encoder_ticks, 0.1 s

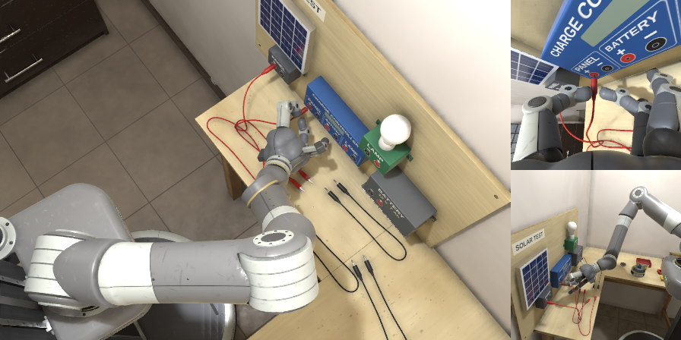R joints 38 62 35 125 -30 -50 134, 642 130 129, 71 56 -42, 7 -65 -76, 11, tips 0 -19 157, 30 96 176, 0 16 161, -30 95 176. Torso joints 844. Base. Camera 272 -275 1388, 15 26 -95, 85 -52 0
2485,2748,2445,3474,1711,1483,3578,11,0,-19,157,30,96,176,0,16,161,-30,95,176,844,0,0,2048

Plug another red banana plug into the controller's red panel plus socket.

2483,2754,2443,3480,1718,1473,3570,15,0,-21,157,30,113,166,0,18,160,-30,117,163,844,0,0,2048
